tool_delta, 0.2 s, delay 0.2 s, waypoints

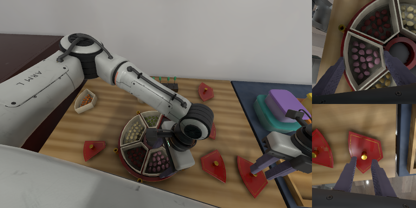R 353 452 69, -7 98 -18, 93 0 -38, 34. L 13 470 110, -29 95 -8, -26 0 96, 88. Base. Head 14 52. Camera 1277, 0 78 62, 100 0 0

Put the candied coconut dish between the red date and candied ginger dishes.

R500500500 L498500506500500500507 B500500500
